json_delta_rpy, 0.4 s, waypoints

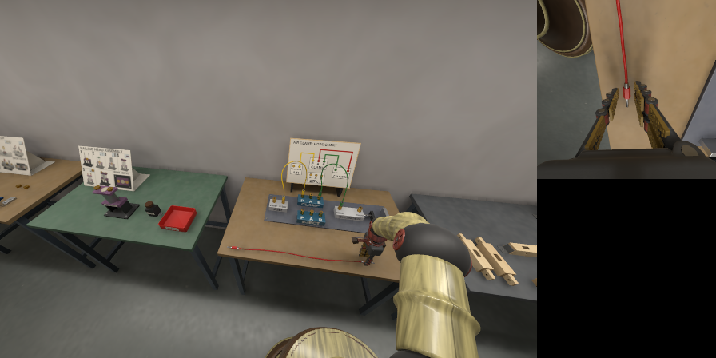R 498 -278 46, -1 -12 -99, 100 -6 0, 32. Base. Camera 61 193 958, 74 4 -67, 5 -100 0

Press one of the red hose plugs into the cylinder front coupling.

{"arm": {"position": {"x": 0.2, "y": 1.0, "z": -19.1}, "rotation": {"roll": 0.1, "pitch": -0.2, "yaw": 0.0}, "grip": 0.21}, "base": {"forward": 0.1, "left": 0.1, "turn_left": 0.0}}
